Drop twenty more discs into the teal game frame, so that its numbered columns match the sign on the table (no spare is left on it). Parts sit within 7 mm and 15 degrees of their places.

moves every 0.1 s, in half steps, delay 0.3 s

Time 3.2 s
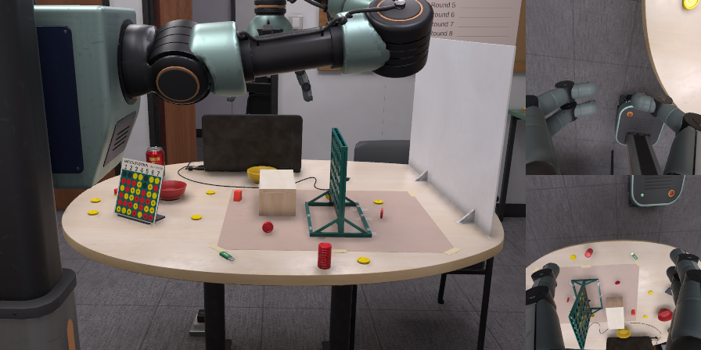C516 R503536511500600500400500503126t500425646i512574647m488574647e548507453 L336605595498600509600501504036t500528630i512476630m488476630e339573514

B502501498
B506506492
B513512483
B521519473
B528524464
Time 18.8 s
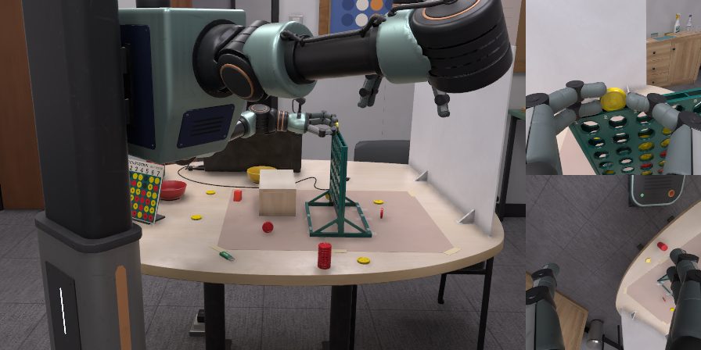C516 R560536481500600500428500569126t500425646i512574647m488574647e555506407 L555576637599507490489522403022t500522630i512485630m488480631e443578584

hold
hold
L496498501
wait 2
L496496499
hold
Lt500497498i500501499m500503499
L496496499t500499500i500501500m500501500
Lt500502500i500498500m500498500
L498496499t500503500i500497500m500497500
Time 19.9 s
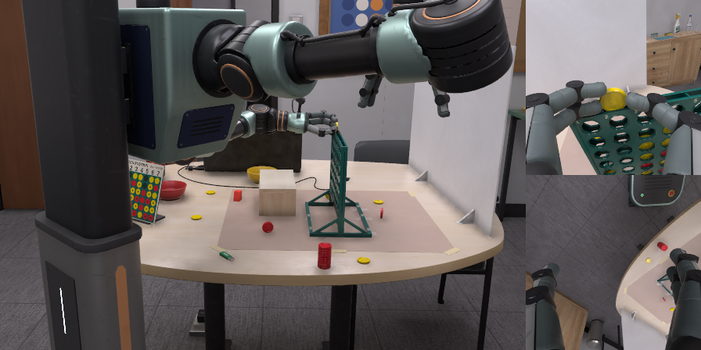C516 R560536481500600500428500569126t500425646i512574647m488574647e555506407 L554576637599507490489522403022t500522630i512485630m488480631e443578584

L493492502t500505500i500495500m500496500
L484486504t500503500i500493501
L467482507501500502500t500501500
L446484514500500506500i500496500m500499499
L423492522503502511500m500500499
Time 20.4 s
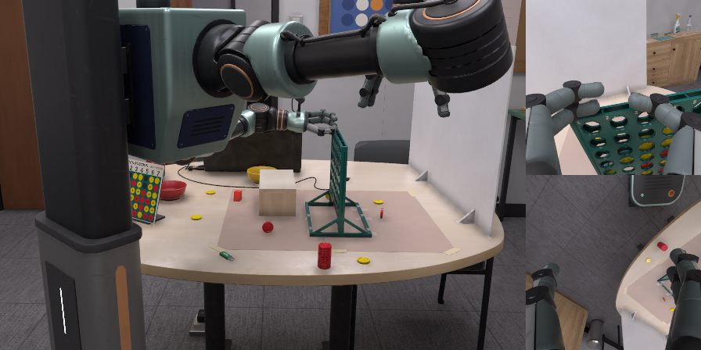C516 R560536481500600500428500569126t500425646i512574647m488574647e555506407 L554575638599507490489522403029t500525630i512482630m488477631e443578584

L405504527504504516500t500499500
L392516530507504521500i500499500
L390524529506504523500
L392528528506504524500
L395530527505504526500
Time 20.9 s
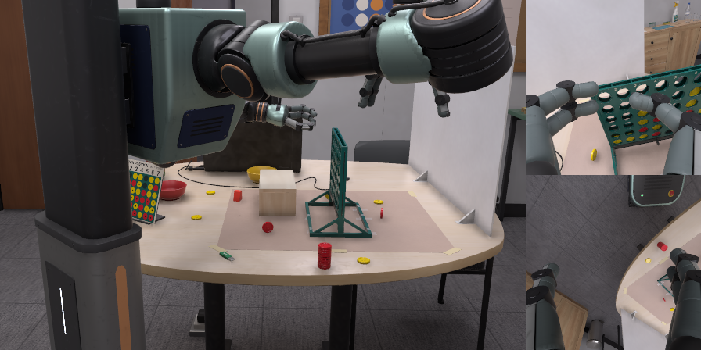C516 R560536481500600500428500569126t500425646i512574647m488574647e555506407 L536574643598517489486523404032t500525630i512477630m488476631e431580588

L395532525507504527500
L396532523505504526500
L394532522505504528500
L394530524505504528500
L396530523505502528500
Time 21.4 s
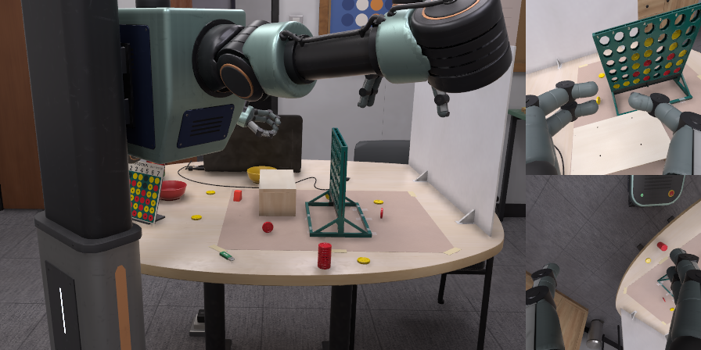C516 R560536481500600500428500569126t500425646i512574647m488574647e555506407 L508583650591540488477524406032t500525630i512476630m488476631e410578595

L394532522505502528500
L394530522506502529500
L396530523505502528500
L394530522505502528500
L394530522505502528500
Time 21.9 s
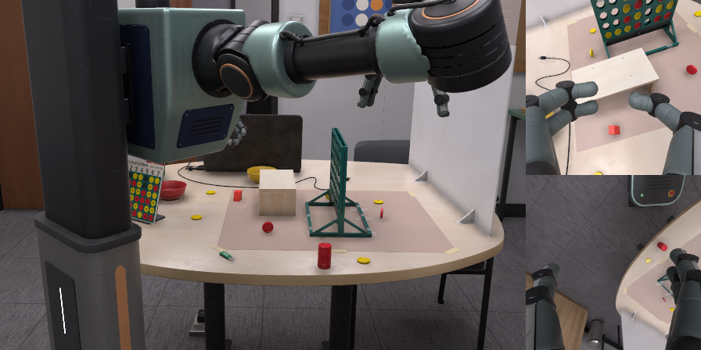C516 R560536481500600500428500569126t500425646i512574647m488574647e555506407 L480592656578562488469521407032t500525630i512476630m488476631e391571599

L395530520505504528500
L397530521507504527500
L398528521507504527500
L394530522507502527500
L394528522505502526500
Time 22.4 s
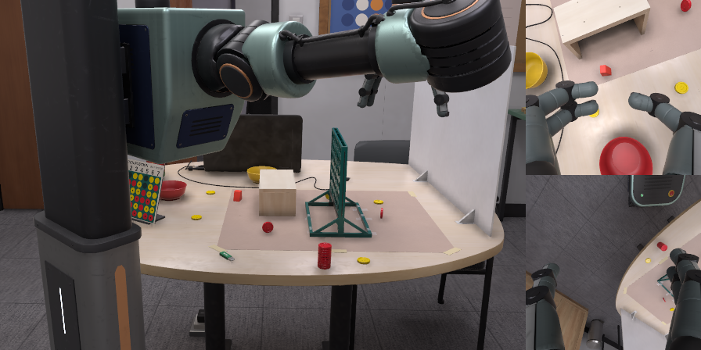C516 R560536481500600500428500569126t500425646i512574647m488574647e555506407 L452601663559580490462516409032t500525630i512476630m488476631e377561601

L394528522505504526500
L397526521505504526500
L395526520506504529500
L393524520506504529500
L392524522507504527500
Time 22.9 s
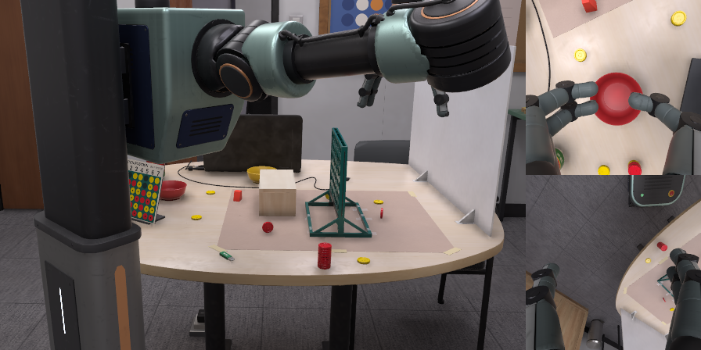C516 R560536481500600500428500569126t500425646i512574647m488574647e555506407 L425610669539592493456512411032t500525630i512476630m488476631e368553601

L395524518507504527500
L395526518507504527500
L403528514506504524500
L416532510502504521500
L439534504501504517500
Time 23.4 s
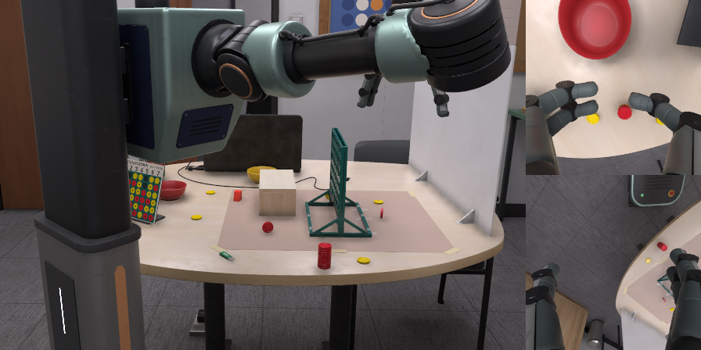C516 R560536481500600500428500569126t500425646i512574647m488574647e555506407 L396617675515599498451505413032t500525630i512476630m488476631e364548601

L466534501501504511500
L484526498
L494512498
hold
hold
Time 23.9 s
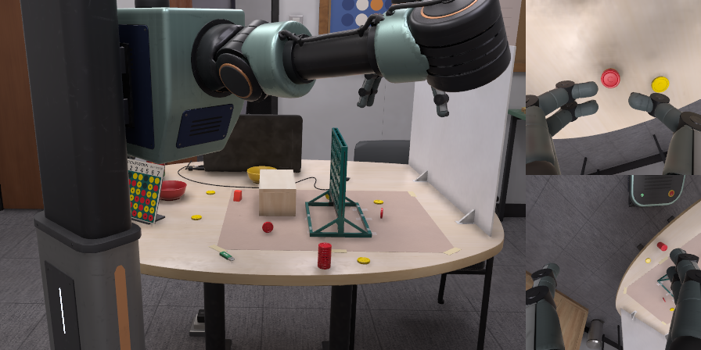C516 R560536481500600500428500569126t500425646i512574647m488574647e555506407 L379626677500600499447499415032t500525630i512476630m488476631e366551601

hold
hold
L501498498
L503498497
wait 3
L501526502
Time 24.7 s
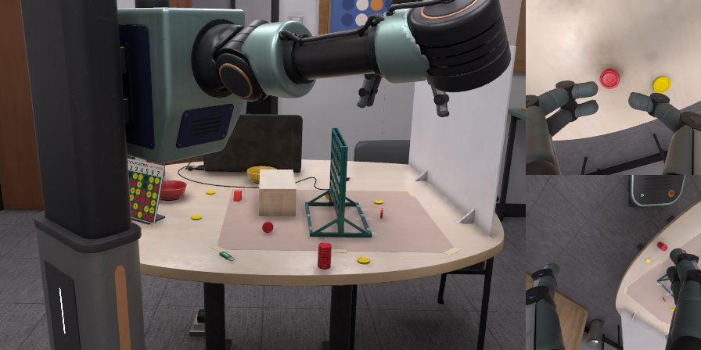C516 R560536481500600500428500569126t500425646i512574647m488574647e555506407 L379627677500600500447500415032t500525630i512476630m488476631e366552600

L503552505
L505558504
L503548503502500501500
L502534501
L501520498
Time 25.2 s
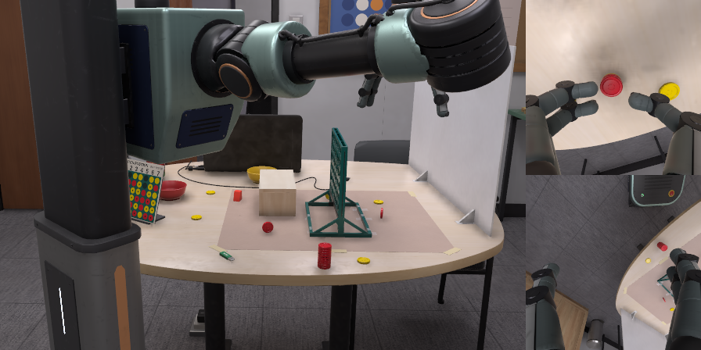C516 R560536481500600500428500569126t500425646i512574647m488574647e555506407 L379634678500600499447499415032t500525630i512476630m488476631e371556601

hold
L499502498
hold
hold
Lt500496500i500504500m500504500
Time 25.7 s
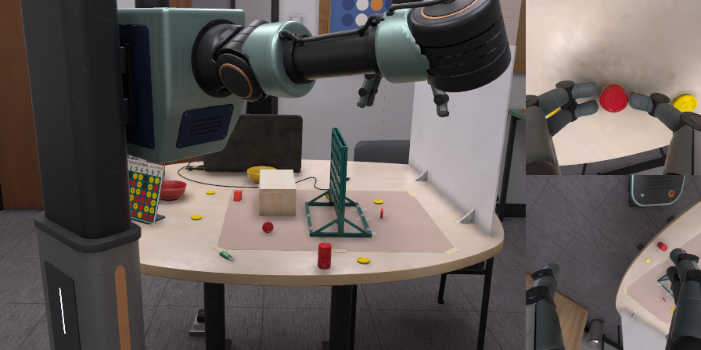C516 R560536481500600500428500569126t500425646i512574647m488574647e555506407 L380641678500600500447500415032t500525630i512476630m488476631e376560602

L501496498t500495500i500505500m500505500
Lm500505500
Lt500502500i500505501m500499500
Lt500500499i500500499m500502499
Lt500498498i500501499m500503498
L498496499t500495497i500501498m500505498
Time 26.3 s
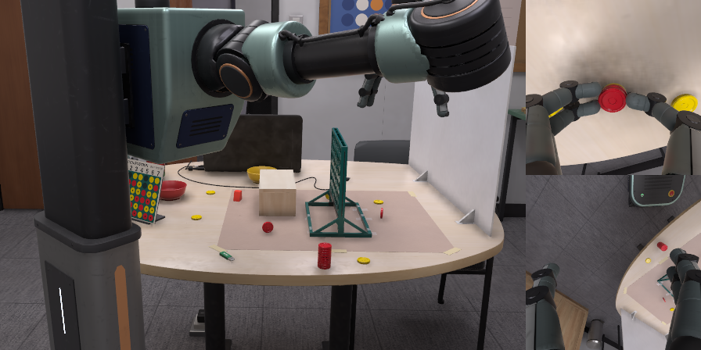C516 R560536481500600500428500569126t500425646i512574647m488574647e555506407 L380641678500600500447500415026t500522630i512480630m488479631e376560602

L498486499
L502474501501498498500t500495498i500503499m500506498
L513456499502498494500t500496499
L530444498501498490500
L556442493498496485500t500497499i500501500m500504499
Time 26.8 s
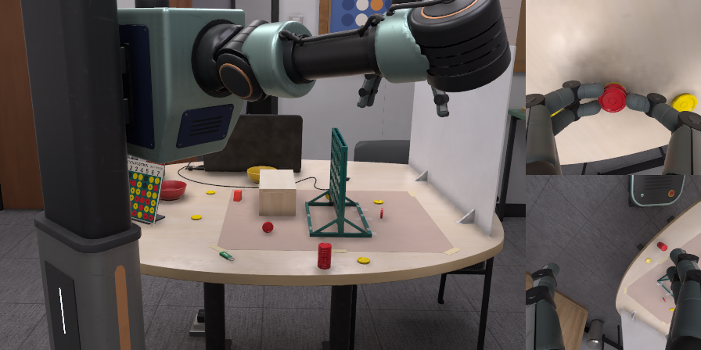C516 R560536481500600500428500569126t500425646i512574647m488574647e555506407 L380640678500600500447500415024t500521629i512482629m488479630e376560602

L580448489496496478500
L594454485495496474500t500497499
L598460484495496472500
L601464481494496471500
L601466481494496471500
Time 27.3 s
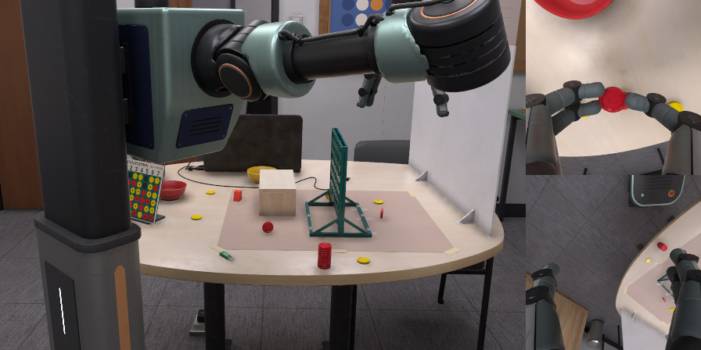C516 R559536481500600500428500569126t500425646i512574647m488574647e555506407 L391627678511599500450505414023t500521629i512483629m488479631e370555601

L601468481494496471500
L603468481494494471500
L599466482495494474500
L600464483495496474500
L601464481495496472500
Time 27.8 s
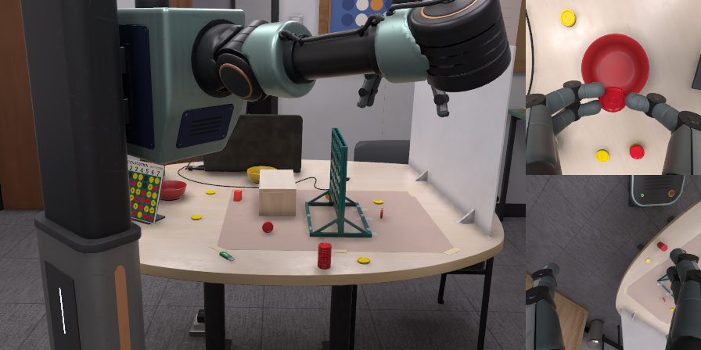C516 R560536481500600500428500569126t500425646i512574647m488574647e555506407 L419618673535593495456512411023t500521629i512483630m488479631e371556601

L599462482495496472500
L596462483495496474500t500496499i500502499m500505499
L599462482495496472500
L599462480495496472500i500503499
L597462480495496474500m500505498
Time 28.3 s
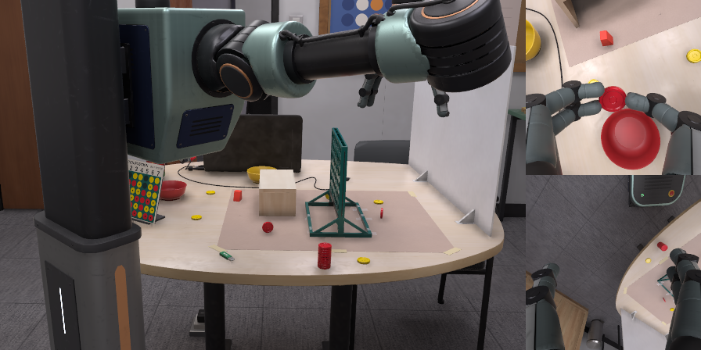C516 R560536481500600500428500569126t500425646i512574647m488574647e555506407 L446609668557582493463518409023t500521629i512483630m488480631e377561601

L601462481495496474500
L599462480495498474500t500495498
L598462478495498474500
L598462478497498472500
L597462480497498472500t500496498i500502499m500504499
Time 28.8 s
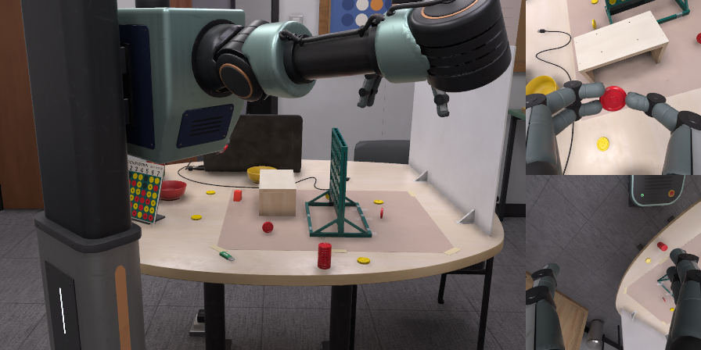C516 R560536481500600500428500569126t500425646i512574647m488574647e555506407 L473599664575566492471521407023t500522630i512483629m488480631e388568601

L598460478497498474500
L598458478495496474500
L597458480495496472500
L597458480497496472500
L595458479497498472500
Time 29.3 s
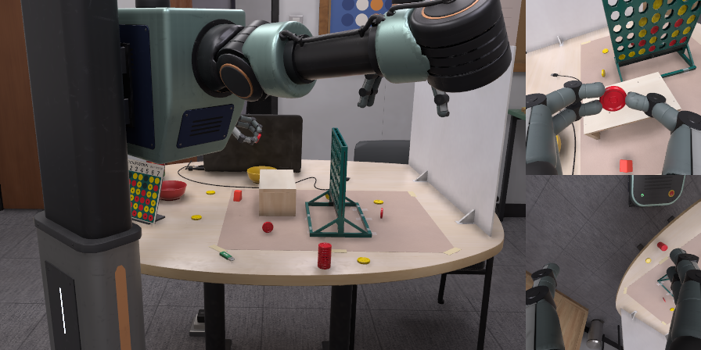C516 R560536481500600500428500569126t500425646i512574647m488574647e555506407 L499589658588546491478524405023t500522630i512483629m488480631e404575598

L598458478495496472500
L600460478495496472500
L600462476495496474500
L598466476496496476500
L590478475496494478500
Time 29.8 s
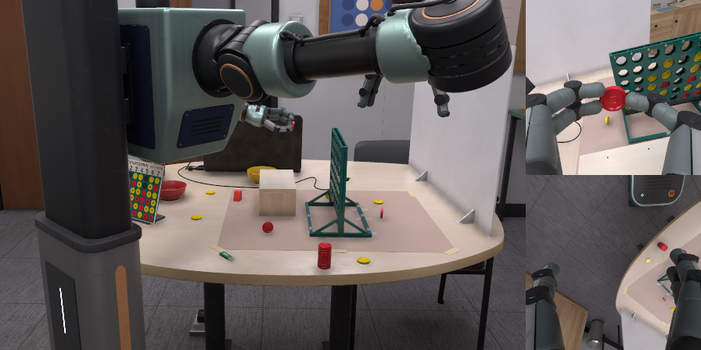C516 R560536481500600500428500569126t500425646i512574647m488574647e555506407 L526578653597522492487524404023t500522630i512483629m488480631e422578594

L574492479496496484500t500495498
L554506484498496491500t500495497
L534512489500498494500
L514510496t500496498
L502502499
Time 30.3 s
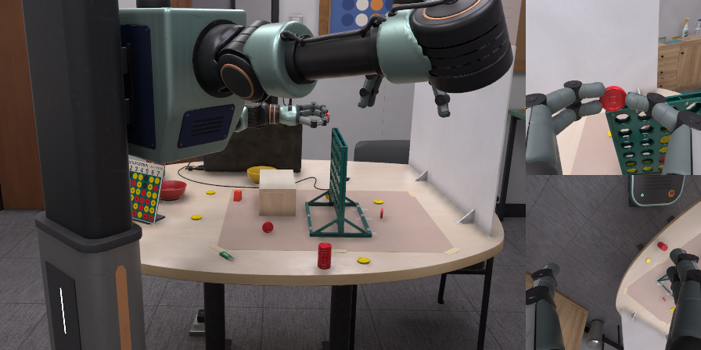C516 R560536481500600500428500569126t500425646i512574647m488574647e555506407 L550571647600502495495522403023t500522630i512483629m488480631e441576589

hold
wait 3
L494498500
L493498502
hold
hold
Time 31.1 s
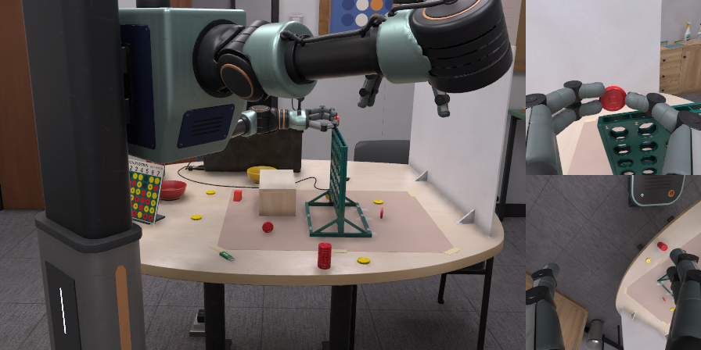C516 R560536481500600500428500569126t500425646i512574647m488574647e555506407 L556573646600500496496522403023t500521630i512483630m488480631e445574588

hold
L496504499500508500500
L496508499499514502500
L496508499500510500500
L496508499500504500500
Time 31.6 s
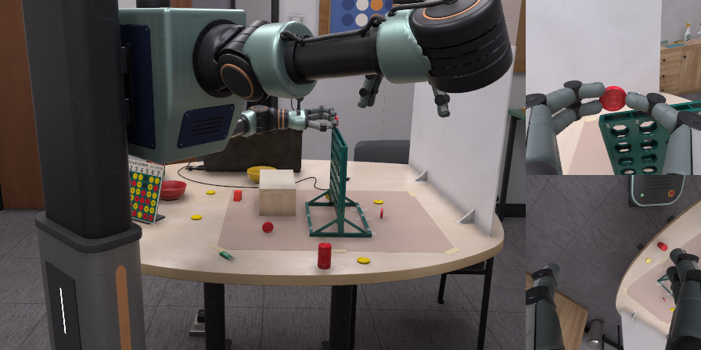C516 R560536481500600500428500569126t500425646i512574647m488574647e555506407 L555573646600500495496522403023t500521630i512483629m488480631e444574588

L497510497
L496504499
L498502499
hold
hold
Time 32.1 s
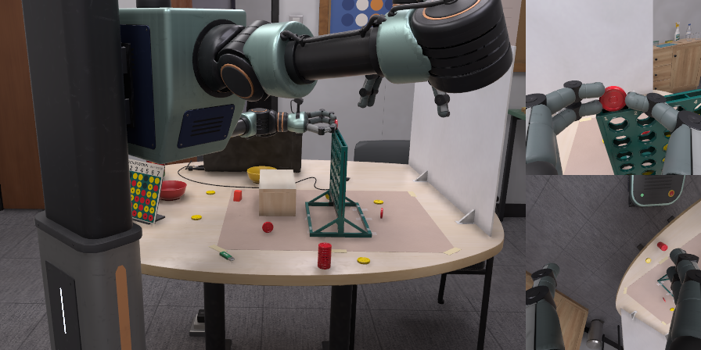C516 R560536481500600500428500569126t500425646i512574647m488574647e555506407 L555576646599500489489522403023t500521630i512483630m488480631e446571591

hold
L496496499t500498499i500501499m500502499
L496494499t500501500i500501500m500501500
Lt500502500i500498500m500498500
L496496499t500503500i500497500m500497500
L487490501t500504500i500495500m500495500
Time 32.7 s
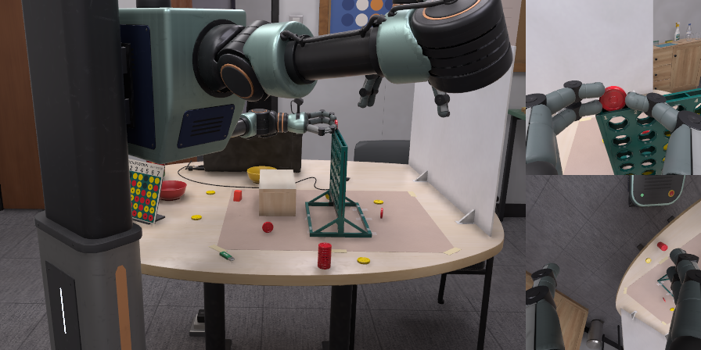C516 R560536481500600500428500569126t500425646i512574647m488574647e555506407 L555576646599500489490522403023t500522630i512483629m488480631e446571591

L476486506i500495501
L456484510501502502500t500501500i500496501m500498500
L436486515504502507500t500500499i500497501
L414498519506504514500t500499499
L398510523507506519500m500500499
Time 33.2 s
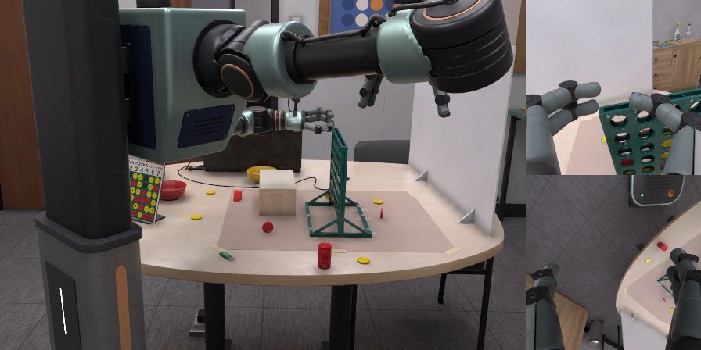C516 R560536481500600500428500569126t500425646i512574647m488574647e555506407 L552575647599501489489522403032t500526630i512479630m488476631e444572591

L392520522508506523500
L390528521508506525500
L395532518508506525500
L395532520509506527500
L395532518508506529500
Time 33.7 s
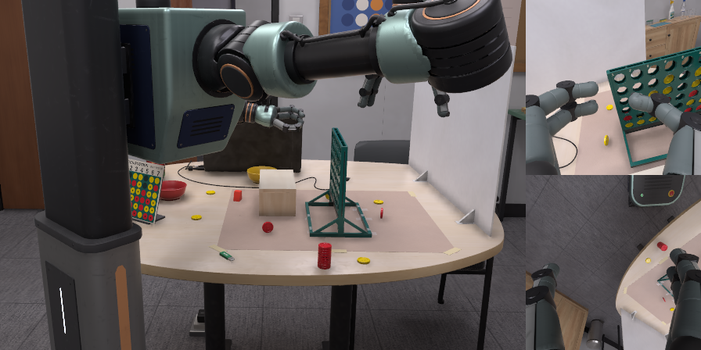C516 R560536481500600500428500569126t500425646i512574647m488574647e555506407 L528577652597518486482526405032t500525629i512477630m488476630e427576595

L393532518508506529500
L393532518506506529500
L395530518507504527500
L393530518508504529500
L396528516508504529500
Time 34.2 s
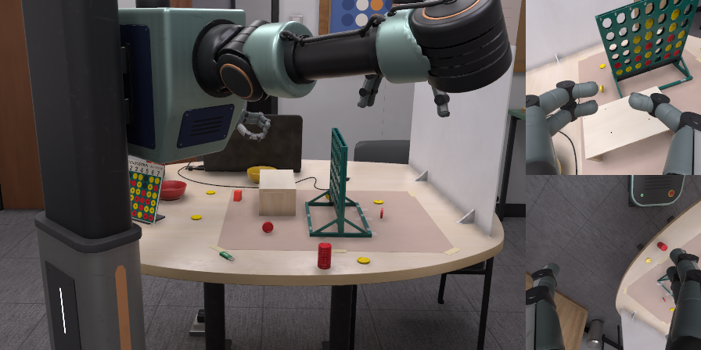C516 R560536481500600500428500569126t500425646i512574647m488574647e555506407 L500587657589543484471527408032t500525629i512476630m488476630e408574600

L395528518508504529500
L393530518509504527500
L396528516507504527500
L398528517507504527500
L395528518508506529500
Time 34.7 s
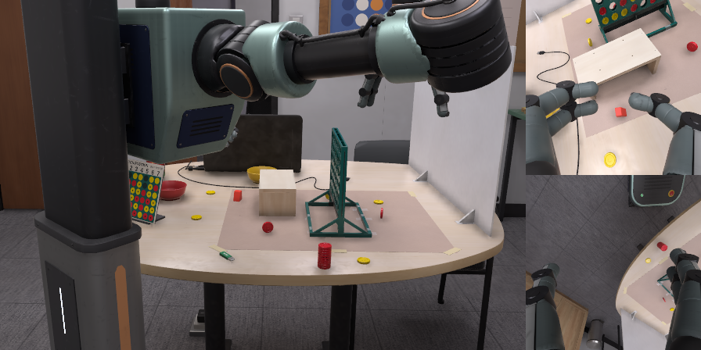C516 R560536481500600500428500569126t500425646i512574647m488574647e555506407 L472596663574565485461524411032t500525629i512476630m488476630e391568602

L393530518510506530500
L393530518510504530500
L395528518509504527500
L395528518508506529500
L396528516508506529500
